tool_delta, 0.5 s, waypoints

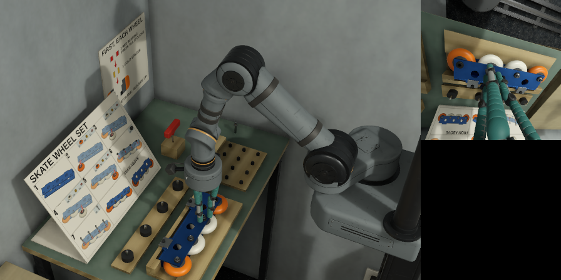R -6 1236 1097, 1 100 0, 52 -1 -85, 21. Base. Camera 1304, 1 66 75, 100 -1 0

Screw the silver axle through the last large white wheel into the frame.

R500500502500500500479
